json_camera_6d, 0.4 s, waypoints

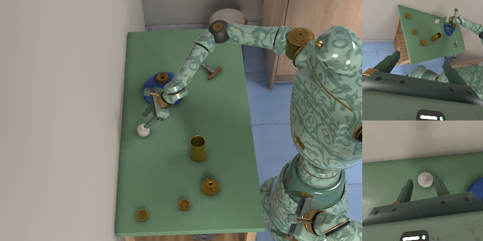R -145 -2 2007, -60 57 57, -19 -78 59, 51. L 295 268 1412, -48 -3 87, 38 -91 18, 110. Base. Camera 1698, -4 -59 -81
{"right": {"position": [-0.145, -0.002, 2.007], "rotation": [-0.780, -0.250, -0.574, -0.185, -0.784, 0.593], "gripper": 0.051}, "left": {"position": [0.295, 0.268, 1.412], "rotation": [-0.789, -0.417, -0.451, 0.376, -0.909, 0.181], "gripper": 0.110}, "base": [0.000, 0.000, 0.000]}

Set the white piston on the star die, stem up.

{"right": {"position": [-0.155, 0.008, 2.025], "rotation": [-0.780, -0.250, -0.574, -0.185, -0.784, 0.593], "gripper": 0.043}, "left": {"position": [0.295, 0.267, 1.412], "rotation": [-0.789, -0.417, -0.451, 0.376, -0.909, 0.181], "gripper": 0.110}, "base": [0.000, 0.000, 0.000]}
